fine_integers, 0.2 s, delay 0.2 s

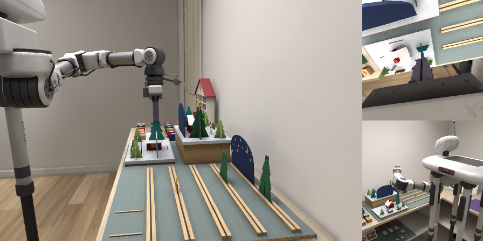R 604 165 182, 0 0 -100, -1 -100 0, 3. Base. Camera 571 -772 334, 13 98 -17, 99 -14 -1
60355,16523,18190,31402,-134,51,263,0,0,0

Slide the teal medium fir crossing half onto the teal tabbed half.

60357,16530,17364,31406,-135,52,0,4,0,0
